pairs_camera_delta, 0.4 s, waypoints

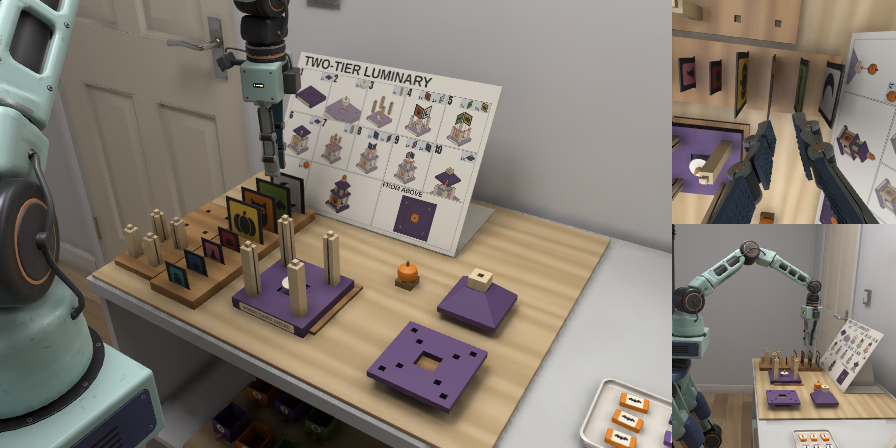R -107 -110 1107, 2 85 52, 22 -51 83, 22. Base. Camera 1447, -3 -85 -53

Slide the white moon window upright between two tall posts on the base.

position x=+9 y=-22 z=+60 rotation rx=+0.6 ry=+17.2 rz=+10.4 grip=-4 | base forward=+0 left=+0 turn_left=+0.0
